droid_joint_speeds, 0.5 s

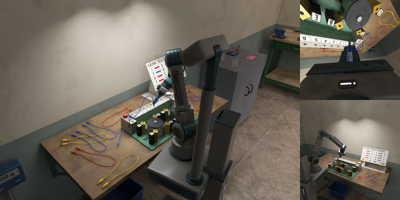R joints 26 21 -32 118 49 68 -106, 394 -242 225, 37 45 -81, -38 87 30, 12. Torso joints 583. Base. Camera -320 988 1094, 45 -73 -52, -85 -53 1

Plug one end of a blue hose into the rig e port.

[0.43, 0.28, 0.06, -0.13, 0.20, -0.17, -0.95, 1.00, 0.000, 0.000, 0.000, 0.000]
